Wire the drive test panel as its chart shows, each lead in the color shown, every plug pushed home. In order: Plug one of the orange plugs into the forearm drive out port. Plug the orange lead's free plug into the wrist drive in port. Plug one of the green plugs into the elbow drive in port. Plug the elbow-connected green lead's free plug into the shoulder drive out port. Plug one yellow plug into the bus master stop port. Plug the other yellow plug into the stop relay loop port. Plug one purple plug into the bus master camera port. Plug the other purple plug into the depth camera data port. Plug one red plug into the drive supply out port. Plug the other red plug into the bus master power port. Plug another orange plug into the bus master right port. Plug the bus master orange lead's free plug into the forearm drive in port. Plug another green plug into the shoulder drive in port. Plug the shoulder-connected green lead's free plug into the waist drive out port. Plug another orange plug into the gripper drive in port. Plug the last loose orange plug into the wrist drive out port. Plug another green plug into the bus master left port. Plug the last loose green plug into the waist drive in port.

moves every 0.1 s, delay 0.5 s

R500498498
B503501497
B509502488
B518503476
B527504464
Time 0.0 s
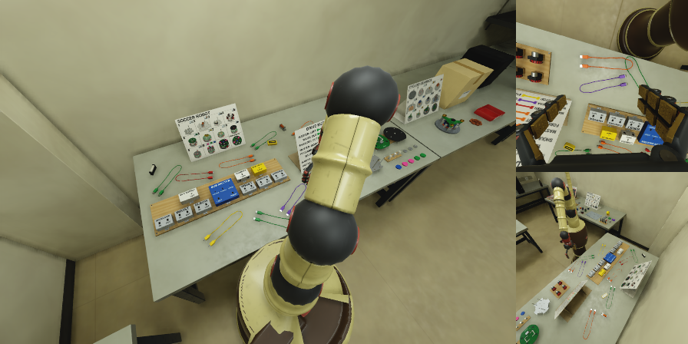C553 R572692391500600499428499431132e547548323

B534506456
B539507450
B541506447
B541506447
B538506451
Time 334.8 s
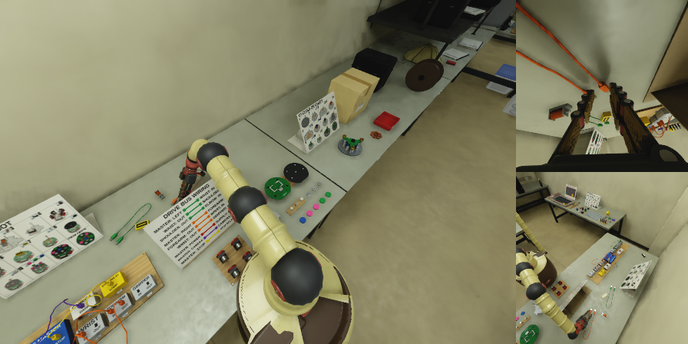C553 R393756397461579453559483421031e466631364

R500503497
R500502496
R498501496
R497501496
R497501496
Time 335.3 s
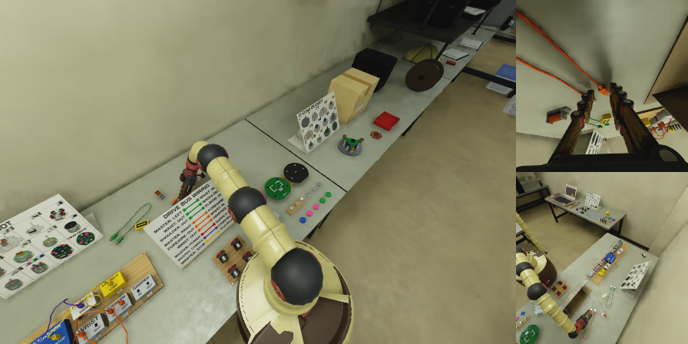C553 R392759396461579453559483421031e465633364

R497501496
R498502495
R502498499
hold
hold
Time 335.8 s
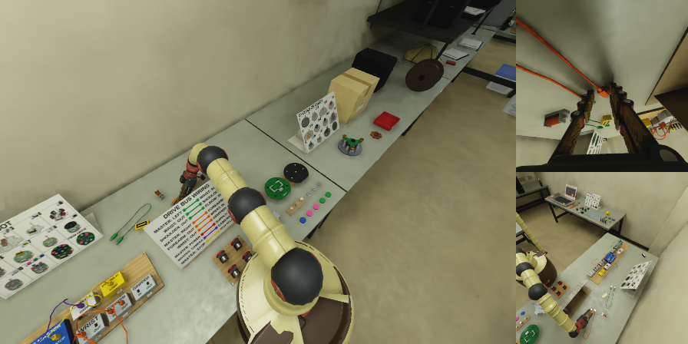C553 R391761394460579453559482421031e464635363

hold
hold
hold
R501498499500500500469
hold
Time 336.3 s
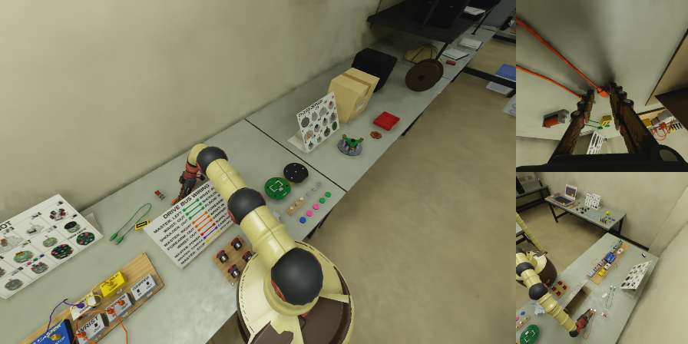C553 R391761394460579453559482421031e464635363

hold
hold
hold
hold
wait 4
R501497499
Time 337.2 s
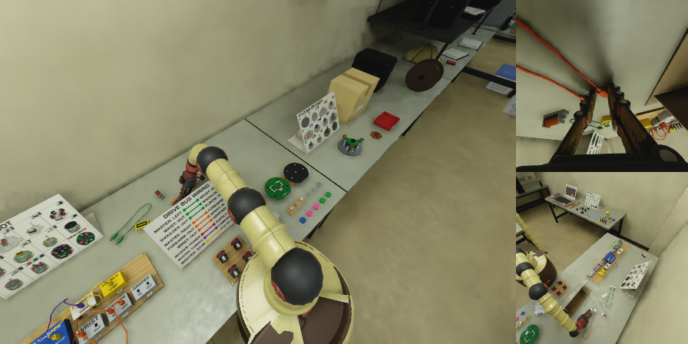C553 R391761394460579453559482421017e464635363

R501493499
R501487499
R501480499
R501477499
R501479499
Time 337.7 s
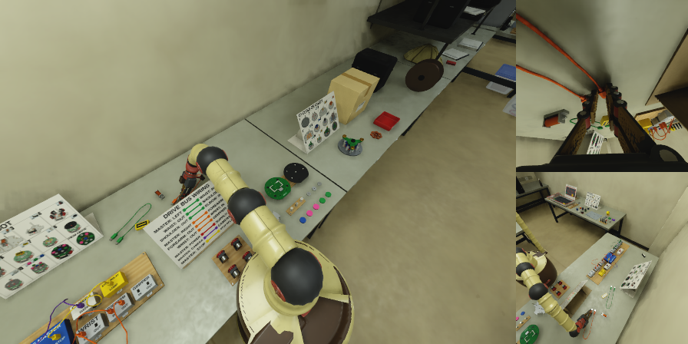C553 R391761394460579453559482421015e464635363

R501485499
R501492499
hold
R501498499
hold
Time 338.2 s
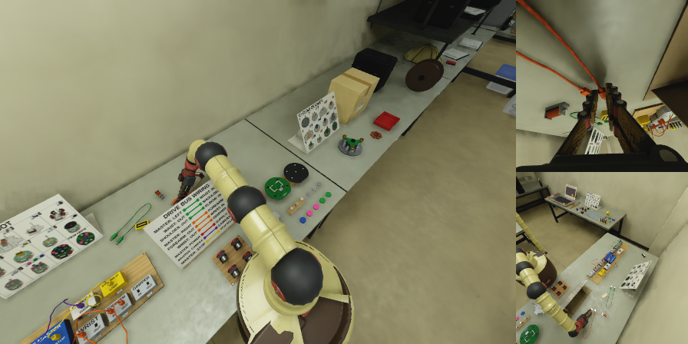C553 R391753394460579453559483421015e465626363

hold
R496502493
R491505488
R488507485501501500500
R488506486
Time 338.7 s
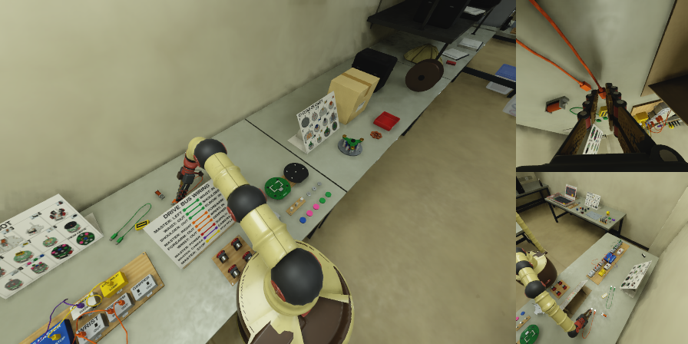C553 R391751394460579453559482421015e465625363

R489507485
R489507486
R489506486500501501500
R490505487
R494503491
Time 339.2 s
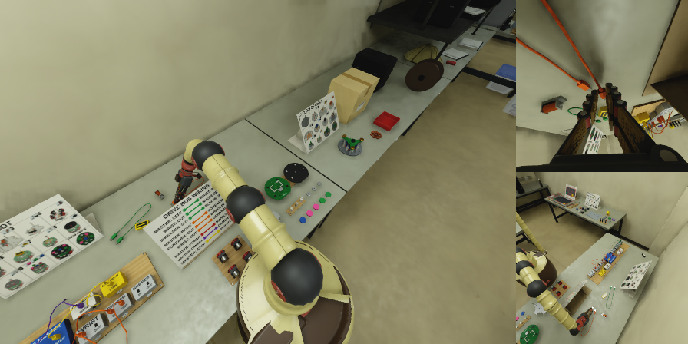C553 R386754389460579454558483420015e462626360

hold
hold
hold
hold
hold
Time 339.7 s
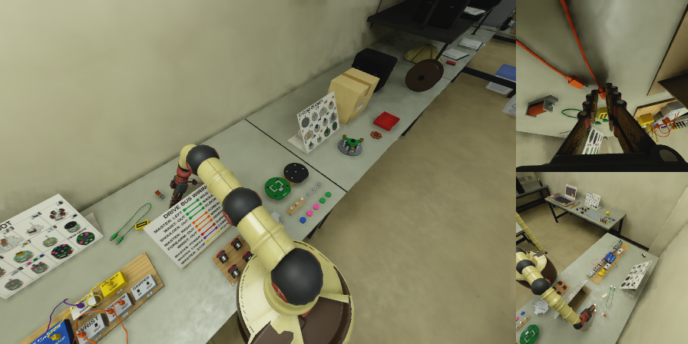C553 R381758383459579454557483420015e458628358

R501500499
R502502499499500500500
R502504499
R502504500
R502504500
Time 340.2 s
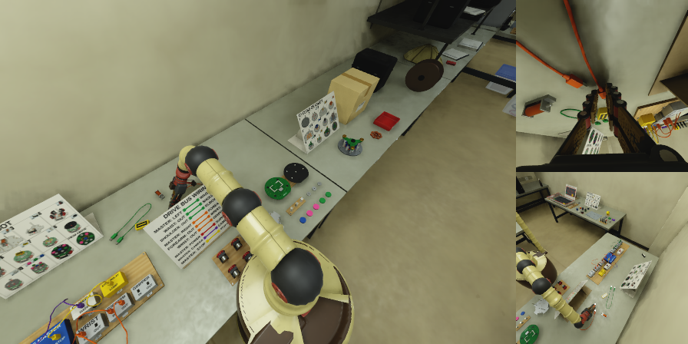C553 R381758383459579454557483420015e458628358

R502503500
R502503500
R501498499
hold
R501498499
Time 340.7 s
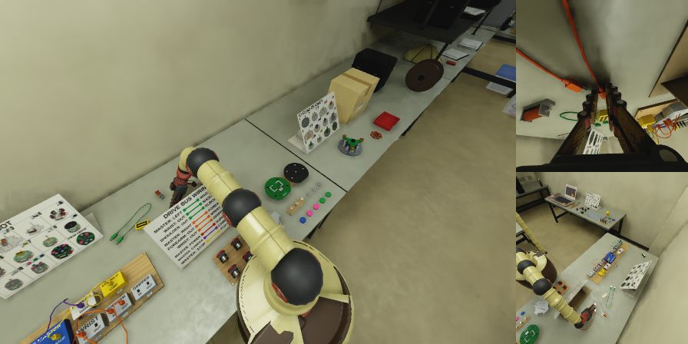C553 R381761383459578453558482420015e458631358

hold
hold
hold
hold
R501497500500500499516
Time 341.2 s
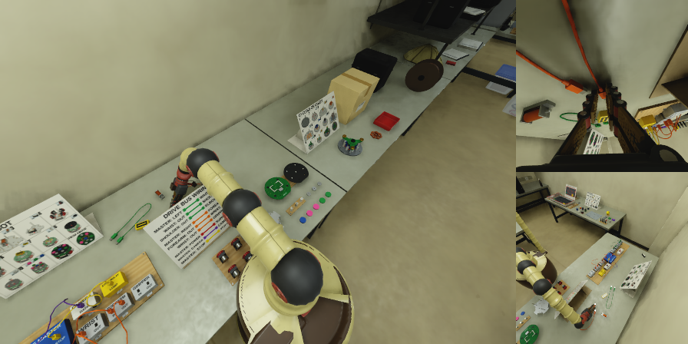C553 R381761383459578453557482420015e458631358

hold
R501497499
hold
hold
hold
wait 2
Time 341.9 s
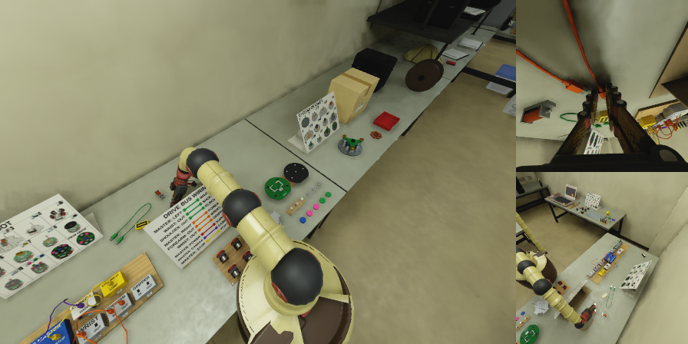C553 R381761383460579453557482420016e458631358

R501497500
R503492502500497500500
R505487504501494500500
R506485504501493500500
R506487504501494499500
R505492502501496499500
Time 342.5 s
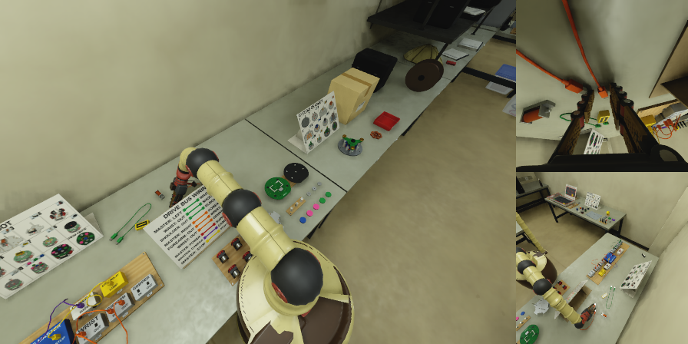C553 R381760383460579453557482420031e458631358

R502496501
hold
R501498499
hold
R501500498499498501500
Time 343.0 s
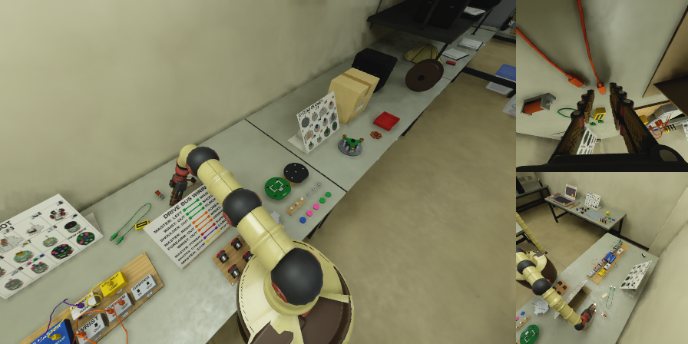C553 R383755385465580451565483426031e458629358

R500502498499497501500
R499504498499496501500
R498503499499496501500
R500504498499496501500
R500503498499496501500
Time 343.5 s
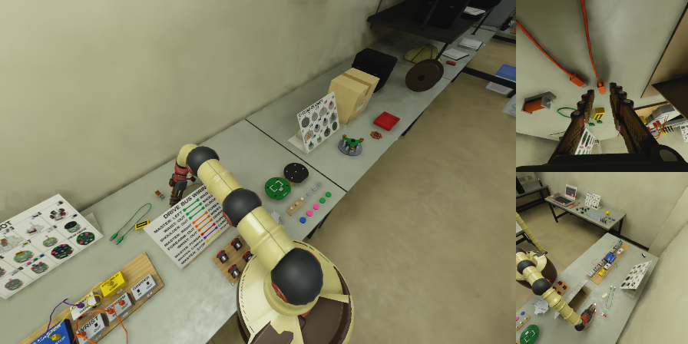C553 R383755385465580451565483426031e458630358

R500503498499497501500
R499503498499497501500
R499503497500498501500
R499502496500499501500
R499501495
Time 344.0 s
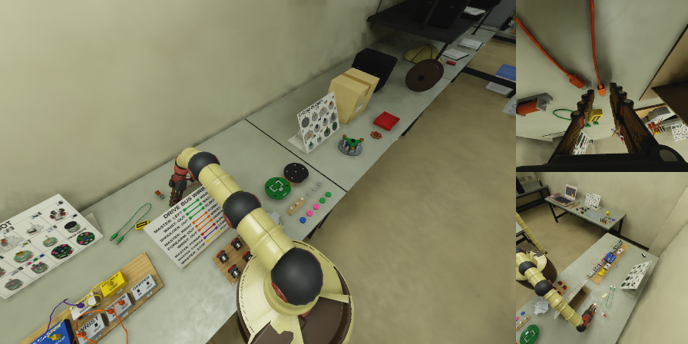C553 R382758384468578447571482431031e458638358

R499501494
R498500495
R498502494
R501498499
hold
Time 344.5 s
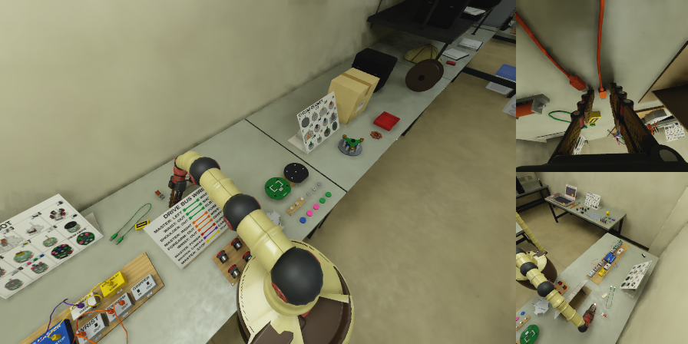C553 R381761383469577445573482435031e457643357

R502498500
hold
hold
hold
R502498499500500500469
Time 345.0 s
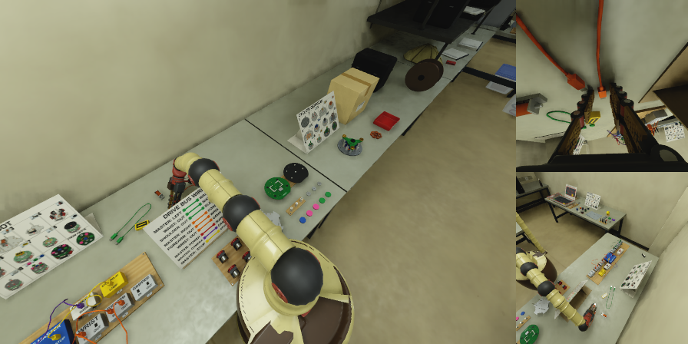C553 R380761382470578445574482435031e457643357

hold
hold
hold
hold
hold
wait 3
